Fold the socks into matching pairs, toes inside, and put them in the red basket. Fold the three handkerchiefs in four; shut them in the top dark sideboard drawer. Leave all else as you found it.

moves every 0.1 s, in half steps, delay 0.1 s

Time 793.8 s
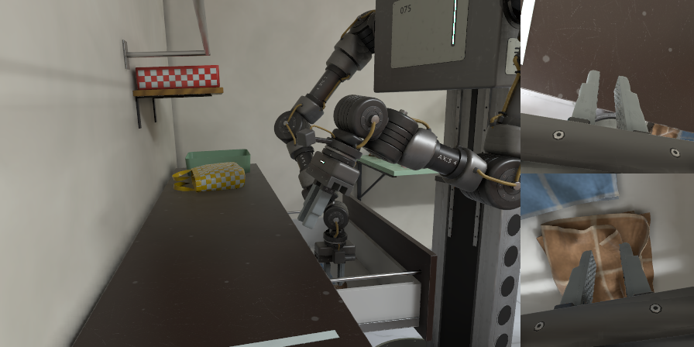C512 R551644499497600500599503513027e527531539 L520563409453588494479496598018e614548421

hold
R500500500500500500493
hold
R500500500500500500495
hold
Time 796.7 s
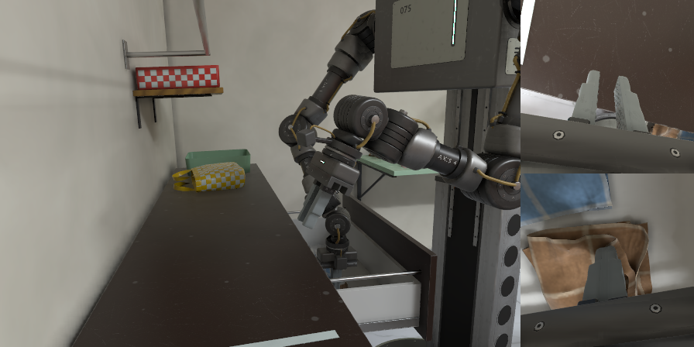C512 R553650501497600500599503513000e530533538 L520563409453588494479496598018e614548421

R512500503
R510498503
R508498502
R504500502
hold
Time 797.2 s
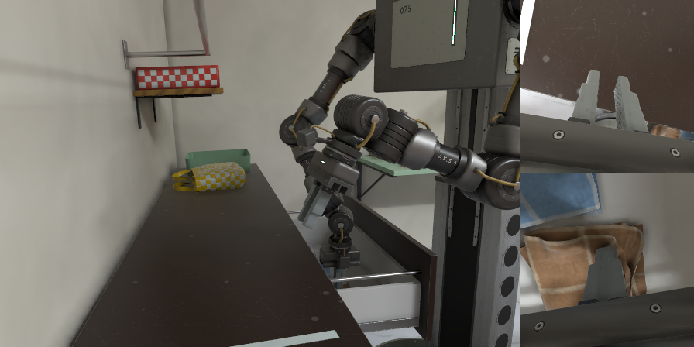C512 R555649502497600500599503513000e530534539 L520563409453588494479496598018e614548421

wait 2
R500496500
R500490500
R500486500
R501484498
R501486498
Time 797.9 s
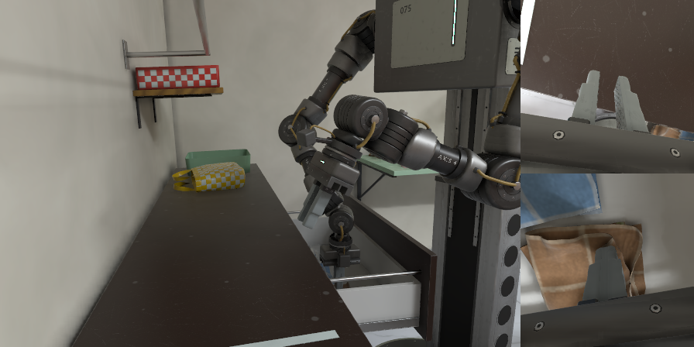C512 R555648502497600500599503513000e530533539 L520563408453588494479496598018e614548421

R499490497
R497494496
R496496494
R498498490
R497498488
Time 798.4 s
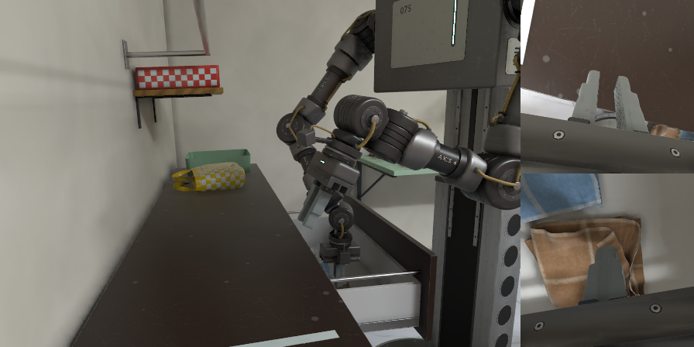C512 R555646501497600500599503513000e528532539 L520563409453588494479496598018e614548421

R494498484
R493498481
R495500482
R498500486
R497500492
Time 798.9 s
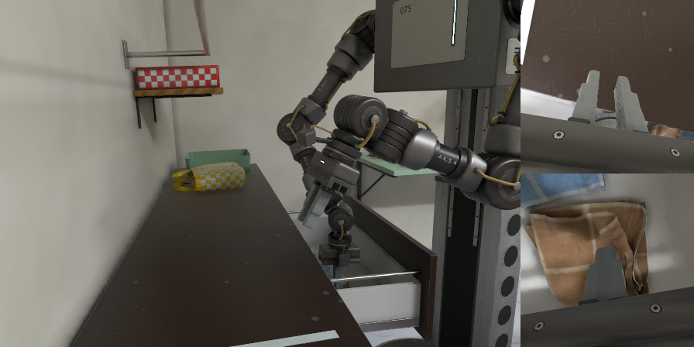C512 R553645496497600500599503513000e529532536 L520563408453588494479496598018e614548421

hold
hold
hold
R502500496
R503500493
R505502489
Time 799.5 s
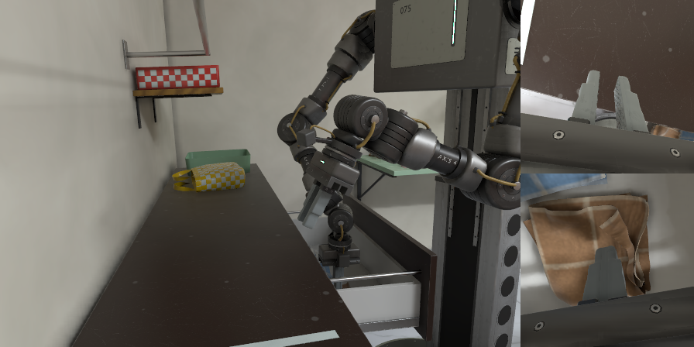C512 R553645495497600500599503513000e529532535 L520563409453588494479496598018e614548421

R505504489
R506508492
R504510495
R504512497
R503514499
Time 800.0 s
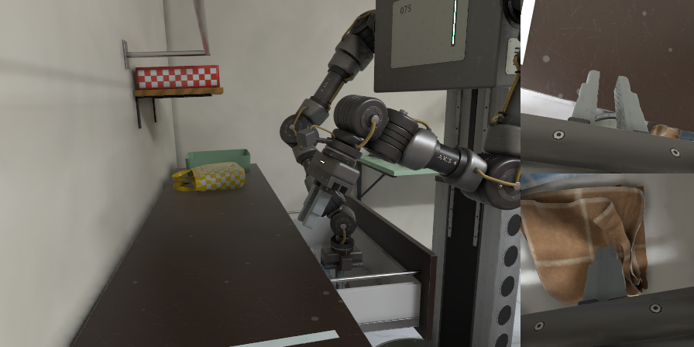C512 R555647493497600500599503513000e531533533 L520563408453588494479496598018e614548421

R504510500
R506504501
R510500503
R513500504
R517500506
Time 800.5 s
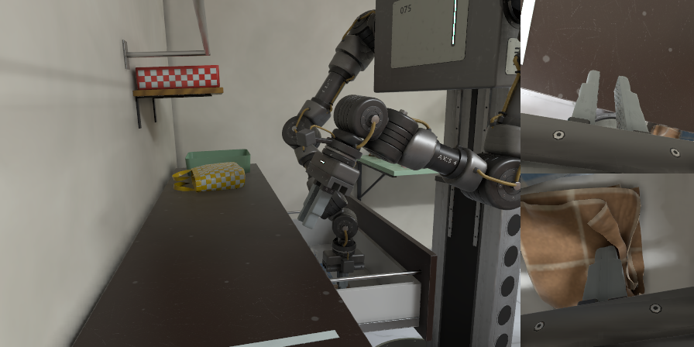C512 R556649494497600500599503513000e533535533 L520563408453588494479496598018e614548421

R517500506
R515500505
R513500504
R513500506
R513500506
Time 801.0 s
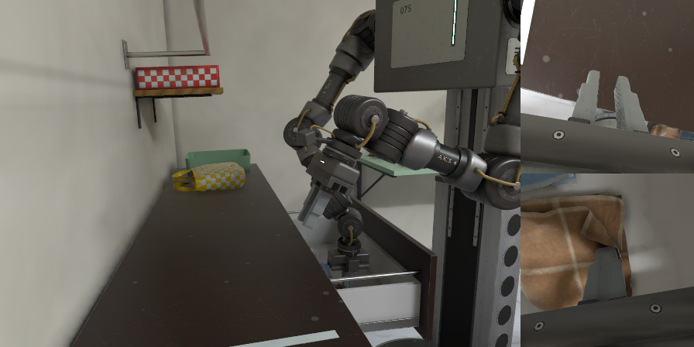C512 R560649495497600500599503513000e533535533 L520563408453588494479496598018e614548421

R510500507
R507500503
hold
R502500501
hold
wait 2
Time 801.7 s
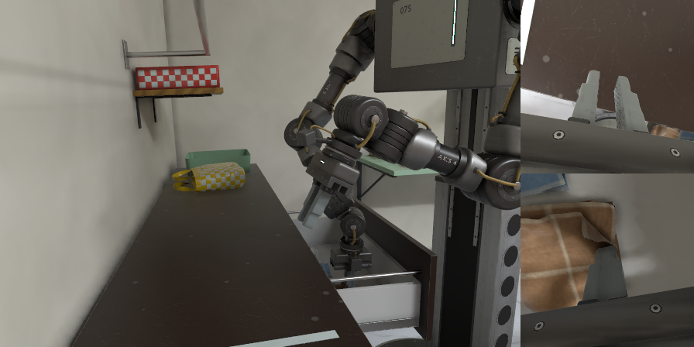C512 R562649496497600500599503513000e534536534 L520563409453588494479496598018e614548421

R502494501499500502530
R502486501
R502476501501500503500
R500470500500500504500
R498468499499500506500
R496468500499500506500
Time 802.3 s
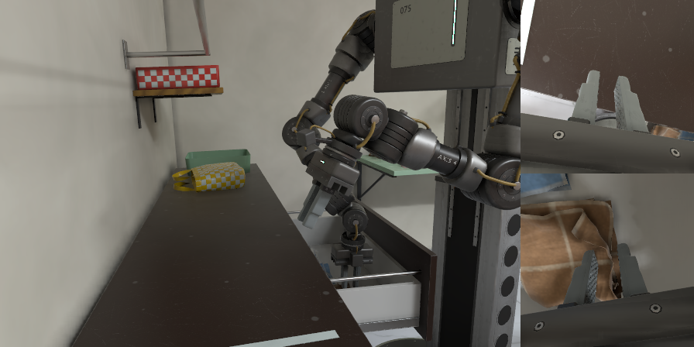C512 R562644496494600499599506513030e531534536 L520563408453588494479496598018e614548421

R493468497499500506500
R489468495498500508500
R486468491498500508500
R486470493500500509500
R483470490501500507500
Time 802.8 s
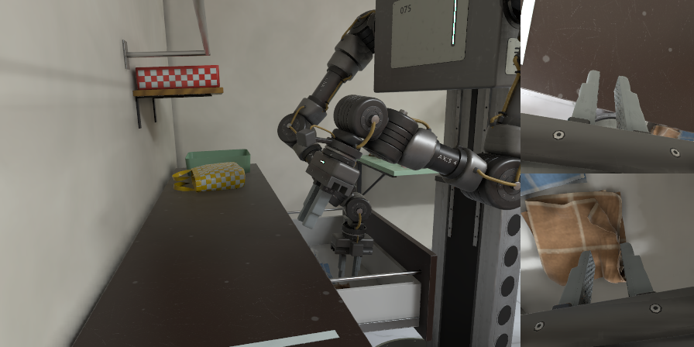C512 R560637495489599498598511513030e529532537 L520563409453588494479496598018e614548421

R481470489499500506500
R481476489499500506500
R486482493
R491490496
hold
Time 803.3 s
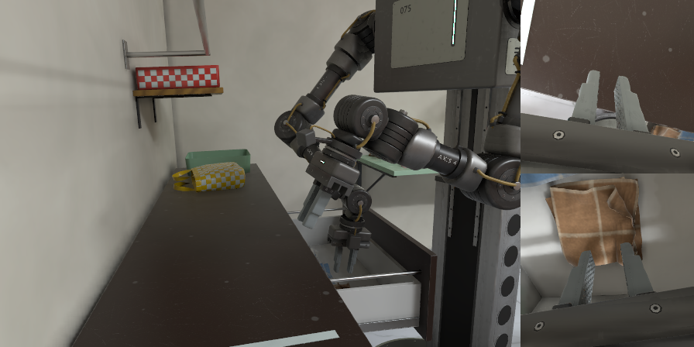C512 R556630493483599498598517513030e526530536 L520563409453588494479496598018e614548421

hold
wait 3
R503502499
hold
R502500501
hold
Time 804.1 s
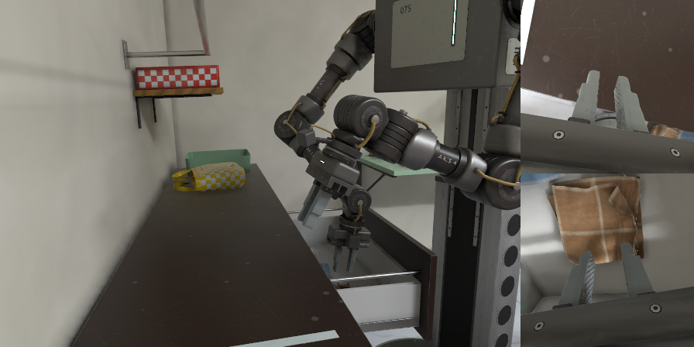C512 R556630493483599498598517513030e527530536 L520563408453588494479496598018e614548421

hold
R498504504500500500493
R497510507499500497500
R494518513500500496500
R493522514501500494493
R492524516502500492500
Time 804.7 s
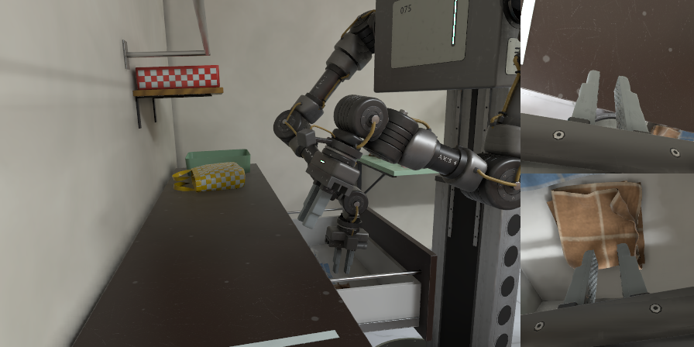C512 R555632494485599498598515513017e526530537 L520563408453588494479496598018e614548421

R492524516502500492493
R491524518502500492500
R494524517500500491497
R491526518500500491500
R492524516502500492497
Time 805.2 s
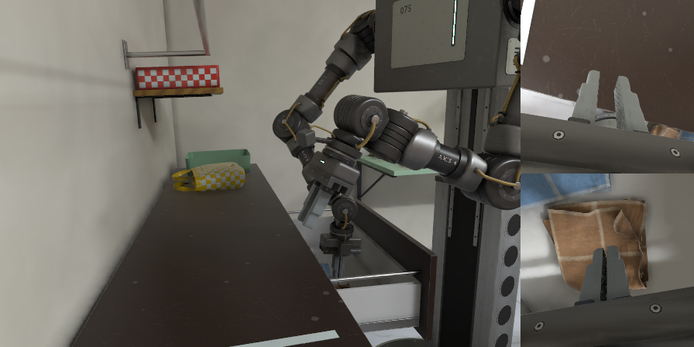C512 R553639499493600499599507513002e525530540 L520563408453588494479496598018e614548421

R494520513501500494500
R496514509500500496500
R497508505
hold
hold
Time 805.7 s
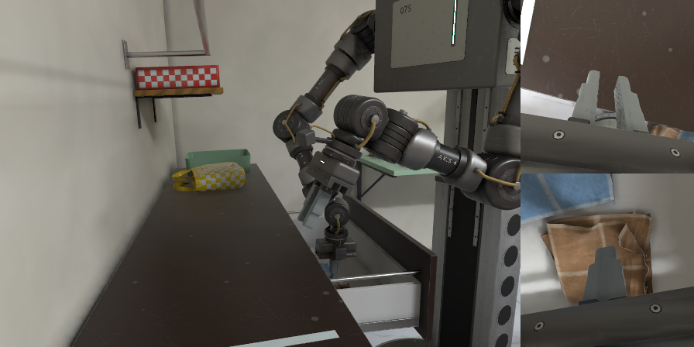C512 R552643501497600500599503513000e526530541 L520563408453588494479496598018e614548421

hold
hold
hold
R500498500
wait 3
R500506500
R499510502
R501516503
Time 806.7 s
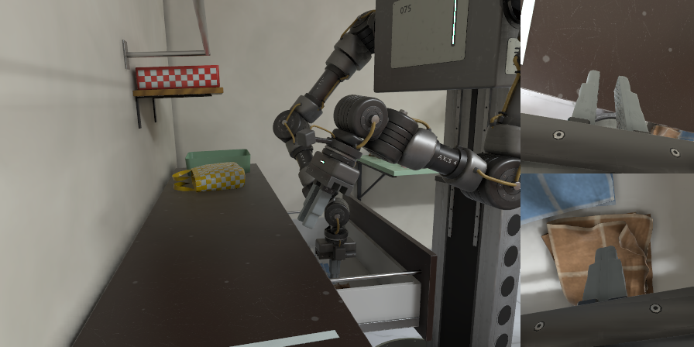C512 R552643501497600500599503513000e526530541 L520563408453588494479496598018e614548421

R499520502
R501520503
R501518503
R503516504
R502512505
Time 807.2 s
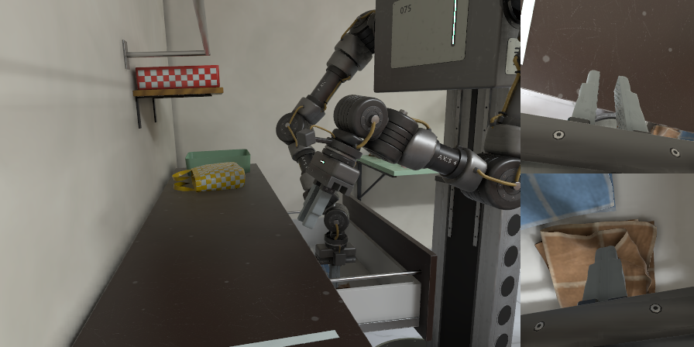C512 R552647502497600500599503513000e528532540 L520563408453588494479496598018e614548421

R504506506
R505502504
R509502504
R514502507
R519500507
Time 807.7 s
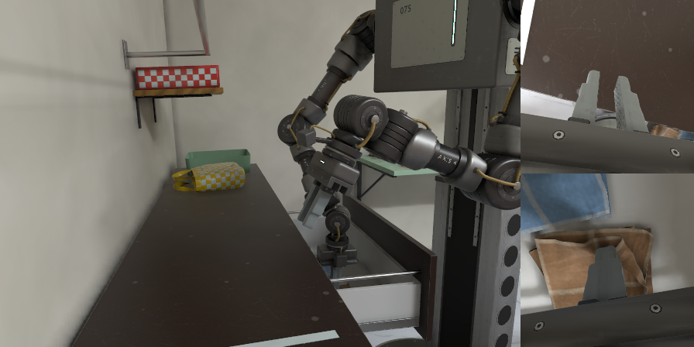C512 R553649503497600500599503513000e529533540 L520563408453588494479496598018e614548421

R521500508
R519500507
R519500507
R519500507
R519500507
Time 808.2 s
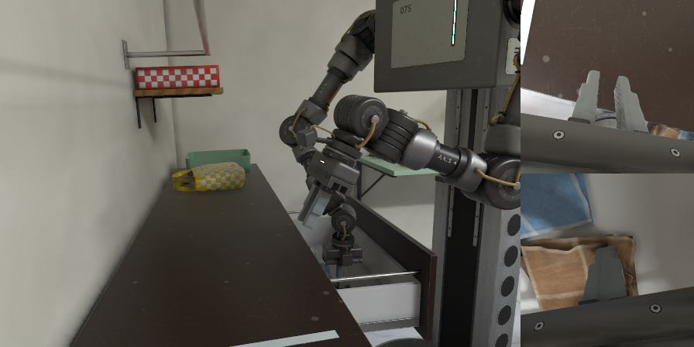C512 R558649505496600500599504513000e531534541 L520563409453588494479496598018e614548421

R516500508
R517500506
R513498504
R512496503
R508492502
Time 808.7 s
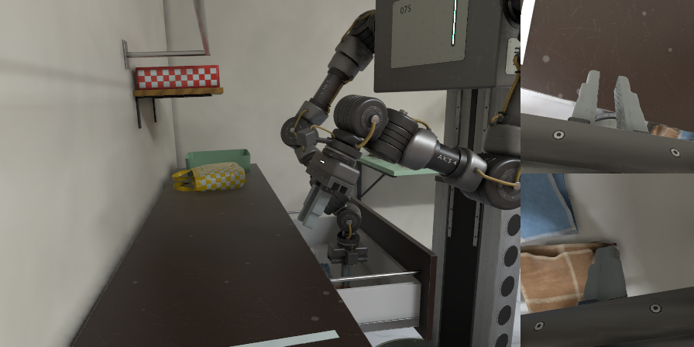C512 R562649506496600500599504513000e532535542 L520563409453588494479496598018e614548421

R506486501
R503484499
R503488499
R502494501
hold
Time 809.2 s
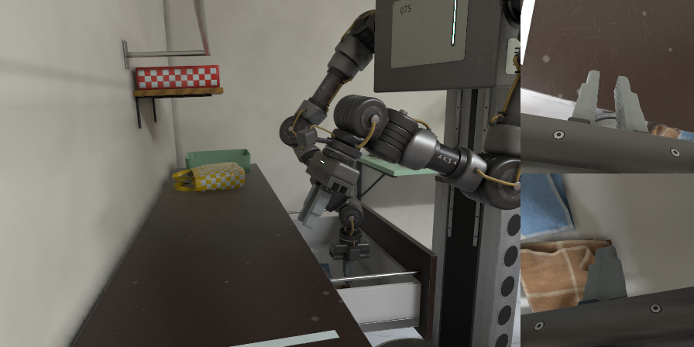C512 R563646506496600500599504513000e531534544 L520563409453588494479496598018e614548421

hold
hold
R497494496500500500540
R493486492499500502500
R487478485500500504500
R485474484499500506500
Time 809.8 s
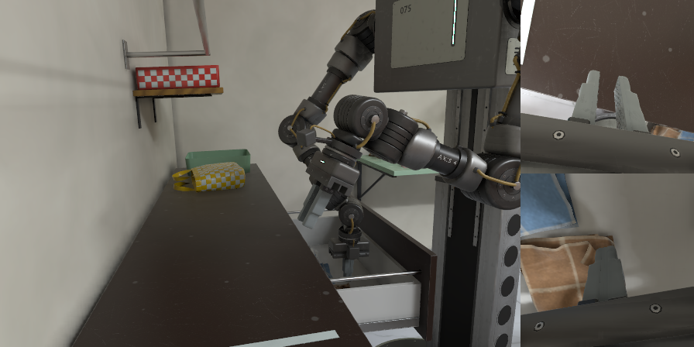C512 R562643505495600499599505513000e530533543 L520563409453588494479496598018e614548421

R484470481499500506500
R484468483499500506500
R484468481499500506500
R484470481501500507500
R484470481500500509500
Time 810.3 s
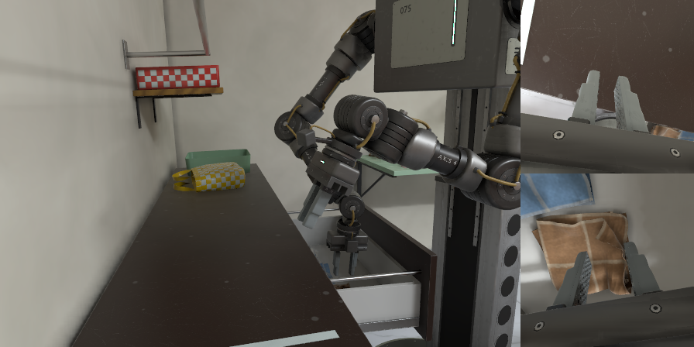C512 R558636501490599499599510513040e527531542 L520563409453588494479496598018e614548421

R484468481498500508500
R484468483499500506500
R484470483499500506500
R487476485
R491482487500500504500
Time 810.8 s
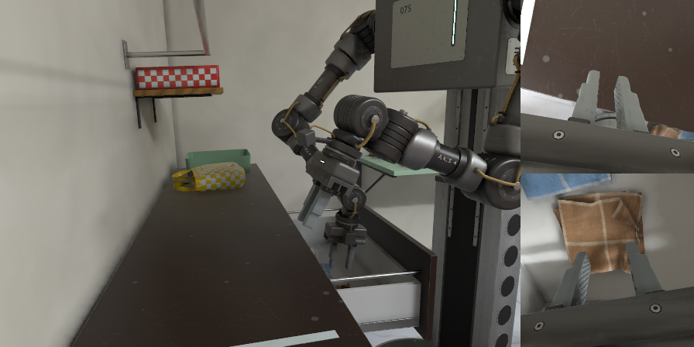C512 R554629497484599498598516513040e525529541 L520563409453588494479496598018e614548421

R495490493
hold
hold
hold
R499506502501500498493
R498512504499500497500
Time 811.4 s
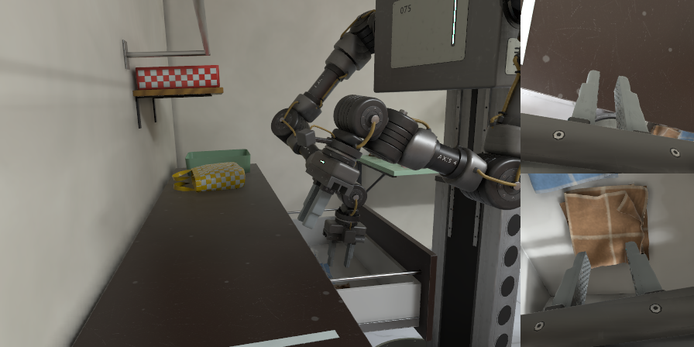C512 R553627496483599498598517513040e524529540 L520563409453588494479496598018e614548421

R497520507500500496500
R496526509501500494493
R494530508502500492500
R494530508500500491493
R494528508500500491500
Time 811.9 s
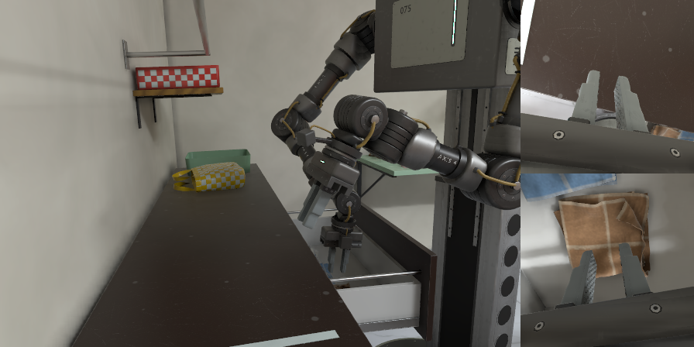C512 R552633497488599499598512513020e524529540 L520563409453588494479496598018e614548421

R493528510502500492493
R493528510502500492500
R494526508502500492495
R497522507501500494500
R497516505500500496497
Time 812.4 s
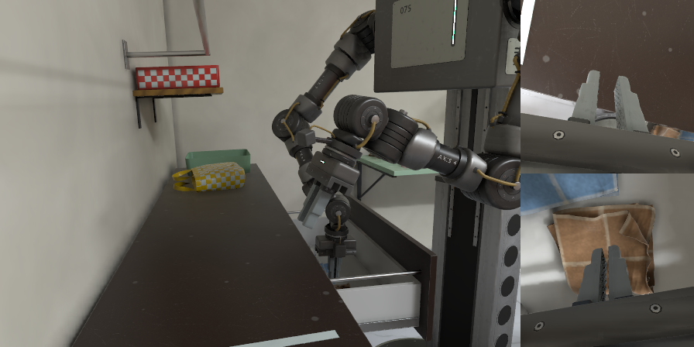C512 R550640499495600500599505513005e525529541 L520563409453588494479496598018e614548421

R498510504
hold
hold
hold
R500504500
R500508500
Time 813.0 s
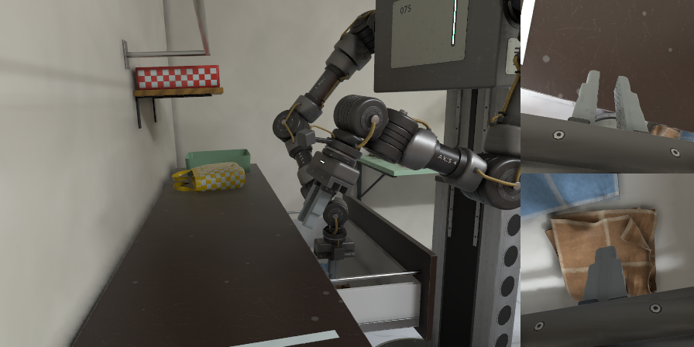C512 R550642500496600500599504513000e526530541 L520563408453588494479496598018e614548421

R500514500
R500518500
R502518501
R501518503
R501516503
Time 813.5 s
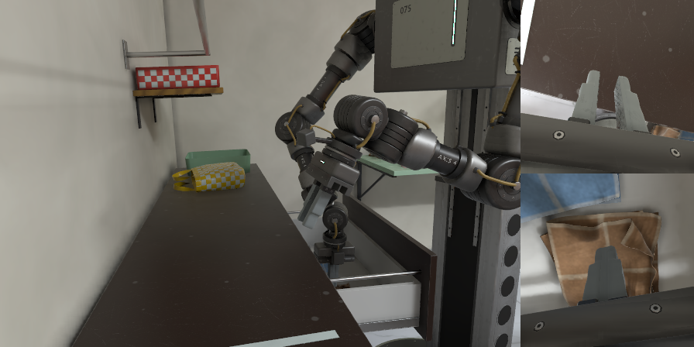C512 R550646500497600500599503513000e527531540 L520563409453588494479496598018e614548421

R500514504
R501510503
R499508502
R501506503
R503504504
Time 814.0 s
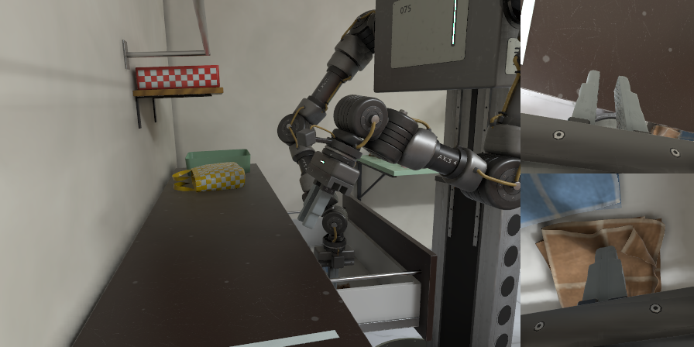C512 R550649501496600500599504513000e529533539 L520563408453588494479496598018e614548421

R507502503
R509500504
R514500507
R516500508
R519500507
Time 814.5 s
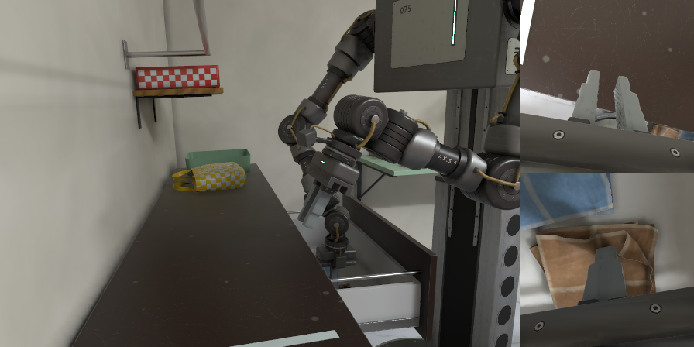C512 R553649502497600500599503513000e530534540 L520563408453588494479496598018e614548421

R517500506
R514500507
R514500507
R514500507
R513500504
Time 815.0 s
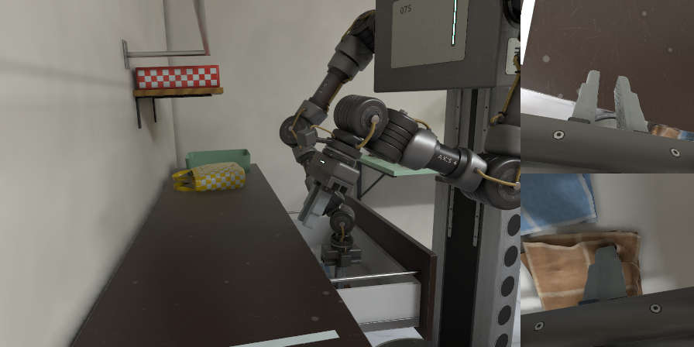C512 R557649504497600500599503513000e531534541 L520563409453588494479496598018e614548421

R513500506
R513500504
R511500505
R508500502
R505500503
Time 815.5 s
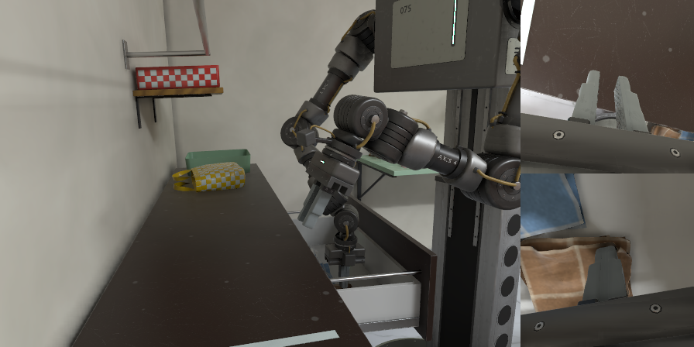C512 R559649505496600500599504513000e532535542 L520563409453588494479496598018e614548421

hold
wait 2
R500502500
R500504500
R500506500
R500506500
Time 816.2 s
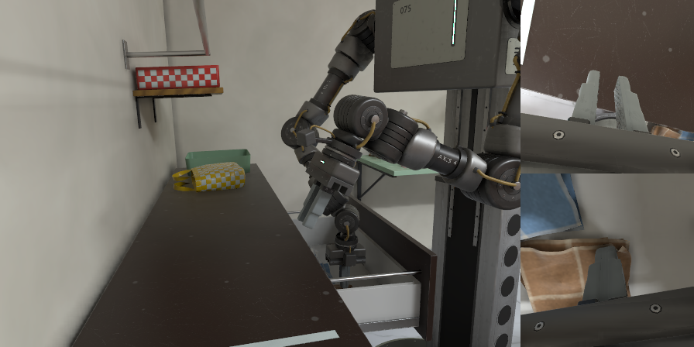C512 R560650505496600500599504513000e532535542 L520563409453588494479496598018e614548421

hold
hold
R500496500
R500490500
R501482498
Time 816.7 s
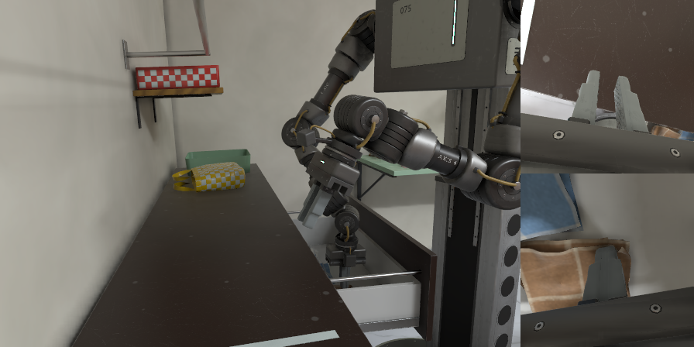C512 R560649505496600500599504513000e532535542 L520563408453588494479496598018e614548421

R501474498
R499470497
R497472496
R495474496
R496474494
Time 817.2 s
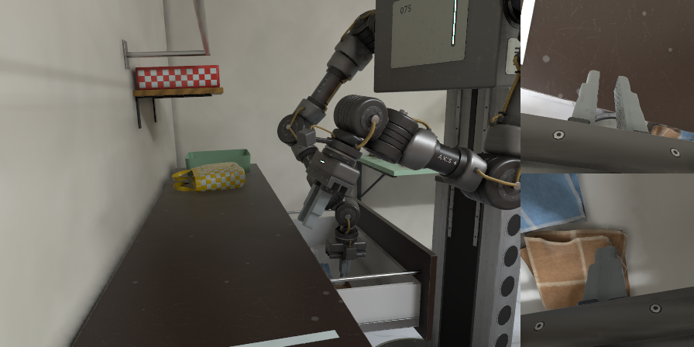C512 R560643504496600500599504513000e529533544 L520563409453588494479496598018e614548421

R495474493499500502500
R491474491499500506500
R489476490498500508500
R490476489498500508500
R490476489499500506500
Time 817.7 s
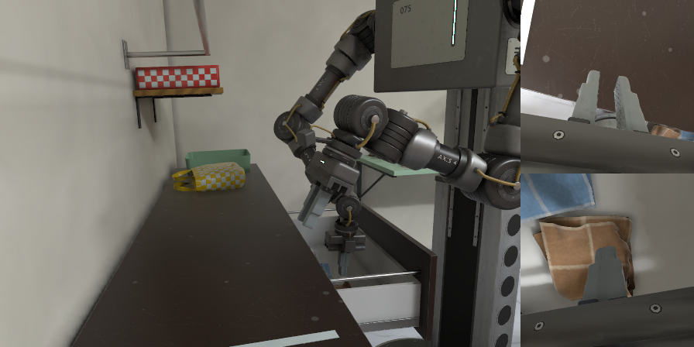C512 R558637502493600499599508513000e527531544 L520563409453588494479496598018e614548421

R488478488501500507500
R485478486501500507500
R485478484499500506500
R484478481499500506500
R484482481498500508500e500500496
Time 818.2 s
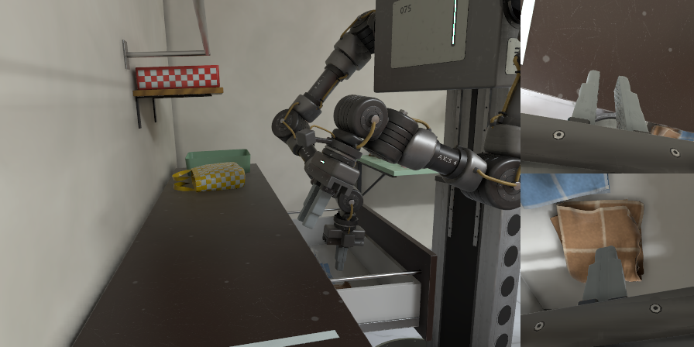C512 R554631499486599498598514513000e525529542 L520563408453588494479496598018e614548421

R485484484
R491490491500500504500
R494494495
R499498497
hold
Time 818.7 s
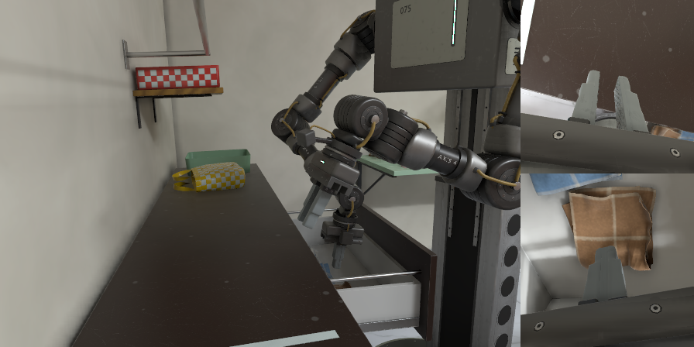C512 R552629496483599498598517513000e525529541 L520563408453588494479496598018e614548421

hold
Re509508513
Re523522535
Re537530553
Re546534557
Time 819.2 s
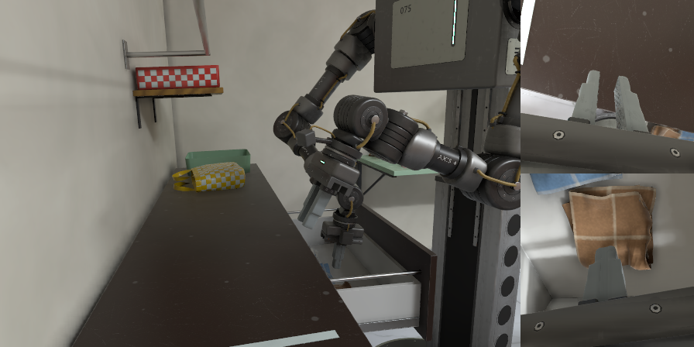C512 R552629496483599498598517513000e529533547 L520563408453588494479496598018e614548421

R500500500e549532555
Re551530551
Re553528547
Re554526544
Re554524539
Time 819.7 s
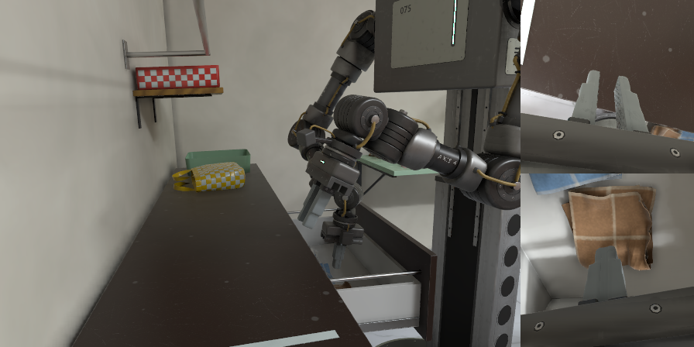C512 R552629496483599498598517513000e539539557 L520563408453588494479496598018e614548421

Re554520535
R500498500499502502540e551518531
R496488503496506503540
R495474506496512505540
R490456511493522505540
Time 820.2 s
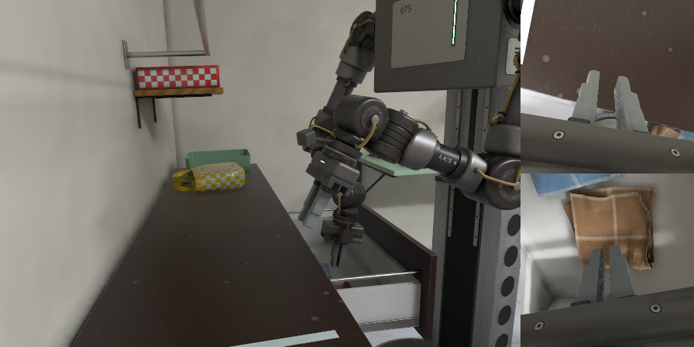C512 R551626497482598497598518509022e551543566 L520563409453588494479496598018e614548421

R488442516492532507534
R489436519489536510500
R489436519489538510500
R489438519489538510500
R489444519489538510500
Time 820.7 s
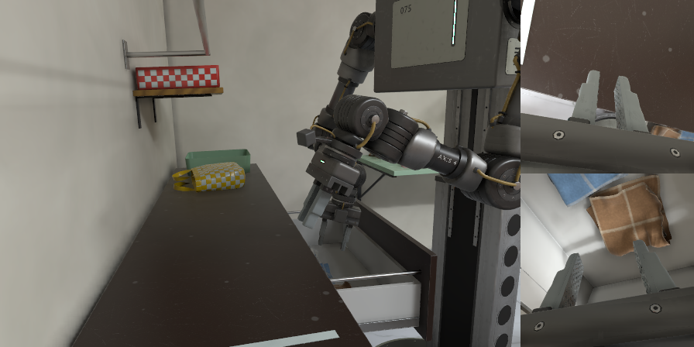C512 R549611501474596495594525478056e558543577 L520563409453588494479496598018e614548421

R489450519489536510500
R490456517489538508500
R491464518488536506500
R493470519487536505500
R492472521485536504500
